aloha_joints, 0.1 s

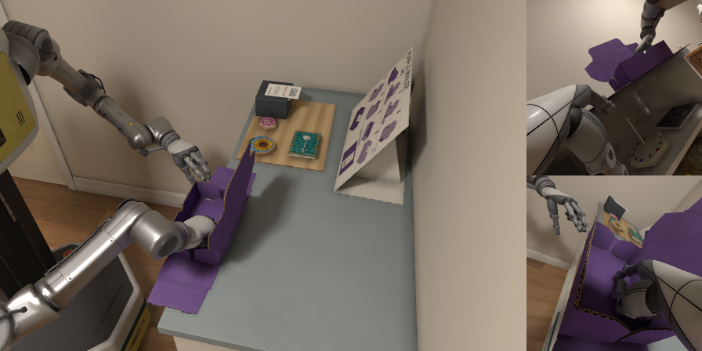R joints 41 36 -44 106 63 -61 -9, 622 -53 802, 4 11 -99, 38 92 12, 0, tips 27 86 102, 31 118 131, 6 44 70, -10 41 64. L joints -14 42 -25 119 30 -4 0, 500 246 739, 59 -38 -72, -61 38 -70, 104, tips 9 10 133, 26 -112 135, 7 -113 135, -10 -43 71. Torso joints 664. Base. Camera 930 -694 1689, -17 72 -68, 98 22 -1
[-0.253, 0.738, -0.430, 2.082, 0.530, -0.072, 0.000, 1.00, 0.009, 0.010, 0.133, 0.026, -0.112, 0.135, 0.007, -0.113, 0.135, -0.010, -0.043, 0.071, 0.707, 0.631, -0.763, 1.853, 1.097, -1.072, -0.162, 0.00, 0.027, 0.086, 0.102, 0.031, 0.118, 0.131, 0.006, 0.044, 0.070, -0.010, 0.041, 0.064, 0.664, 0.000, 0.000, 0.000]

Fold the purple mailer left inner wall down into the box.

[-0.180, 0.733, -0.434, 2.041, 0.544, -0.101, 0.016, 1.00, 0.009, 0.009, 0.133, 0.026, -0.112, 0.135, 0.007, -0.112, 0.135, -0.010, -0.043, 0.071, 0.720, 0.624, -0.788, 1.838, 1.080, -1.102, -0.150, 0.00, 0.027, 0.085, 0.103, 0.029, 0.102, 0.136, 0.006, 0.044, 0.069, -0.010, 0.041, 0.063, 0.663, 0.000, 0.000, 0.000]
